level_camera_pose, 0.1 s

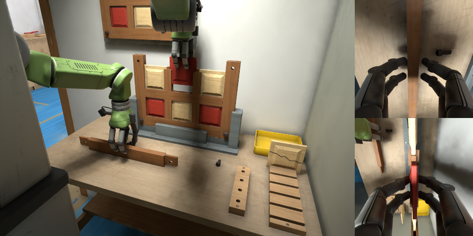R 22 161 834, 1 100 2, 34 -2 94, 9, tips 19 -12 146, 18 13 146, -18 13 146, -18 -12 146. L -187 428 701, 0 100 0, 35 0 94, 28, tips 18 23 146, 18 -22 147, -18 -24 146, -18 23 146. Base. Camera 470, 0 41 91, 100 -1 0
R506540459501600502534498594009t500500500i500500500m500500500r500500500 L453607425500600500535500594028t500500500i500500500m500500500r500500500 B500500500

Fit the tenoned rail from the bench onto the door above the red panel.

R505546458501600502534498594000t500525486i500463477m500465478r500534479 L453609425500600500535500594020t500496500i500506499m500504500r500496500
